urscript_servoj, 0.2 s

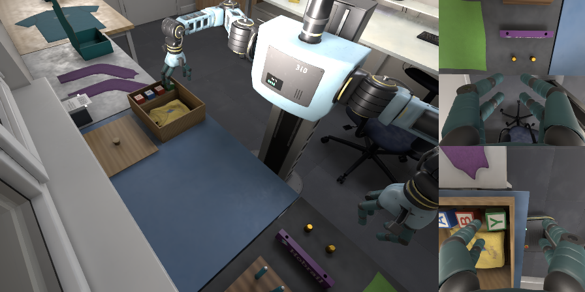R joints 98 135 -97 137 -95 90 8, 218 -466 97, 6 0 -100, -99 9 -6, 96, tips 19 -56 131, 19 56 131, -19 56 131, -19 -56 131. L joints 103 93 -80 119 -79 109 -69, 348 406 222, 1 0 -100, -11 -99 0, 26, tips 19 21 131, 19 -21 131, -19 -21 131, -19 21 131. Torso joints 599. Base. Camera 741 259 716, -48 -41 -78, -69 73 4
servoj([1.7183, 2.3559, -1.6857, 2.3950, -1.6525, 1.5760, 0.1329]) # right
rq_move(35) # right
set_thumb([0.019, -0.056, 0.131]) # right
set_index([0.019, 0.056, 0.131]) # right
set_middle([-0.019, 0.056, 0.131]) # right
set_ring([-0.019, -0.056, 0.131]) # right
servoj([1.7958, 1.6313, -1.4024, 2.0741, -1.3864, 1.9109, -1.2084]) # left
rq_move(196) # left
set_thumb([0.019, 0.021, 0.131]) # left
set_index([0.019, -0.021, 0.131]) # left
set_middle([-0.019, -0.021, 0.131]) # left
set_ring([-0.019, 0.021, 0.131]) # left
set_torso([0.599])
set_base([0.000, 0.000, 0.0000])

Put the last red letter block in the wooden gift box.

servoj([1.7104, 2.3575, -1.7096, 2.3949, -1.6714, 1.5508, 0.1326]) # right
set_thumb([0.019, -0.056, 0.130]) # right
set_thumb([0.019, 0.020, 0.131]) # left
set_index([0.019, -0.021, 0.132]) # left
set_middle([-0.019, -0.021, 0.132]) # left
